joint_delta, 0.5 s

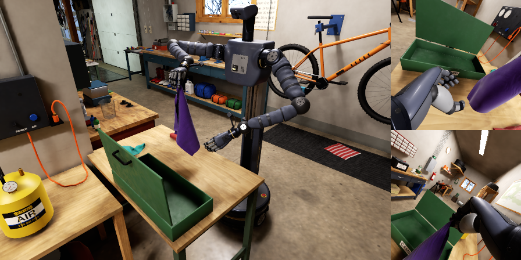R joints 102 50 -107 124 18 -46 91, 571 -78 527, 49 30 -82, 76 30 57, 0, tips 15 42 125, 22 51 126, 4 50 125, -13 47 122, -28 49 109. L joints 33 51 -71 97 18 -11 110, 521 120 221, 8 -83 -56, -98 -17 11, 47, tips 15 -16 125, 21 -78 125, 4 -78 125, -13 -78 122, -28 -80 109. Torso joints 937. Base. Camera 1371 953 926, -59 -66 -46, -74 68 -2

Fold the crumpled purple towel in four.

Rt504533483i497481491m501491496r500501500l500501500 L500500500500500500500499t500500500i500500500m500500500r500500500l500500500 B500500500
